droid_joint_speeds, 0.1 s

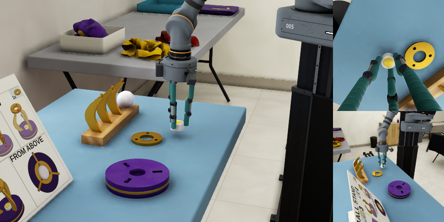R joints -53 115 76 75 -8 33 -1, 360 -259 48, 1 -1 -100, 94 35 0, 38. Torso joints 878. Camera 1404 788 614, -65 -68 -34, -73 69 2

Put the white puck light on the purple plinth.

[-0.34, -0.16, 0.08, -0.38, -0.10, 0.31, -0.27, 0.78, 0.019]
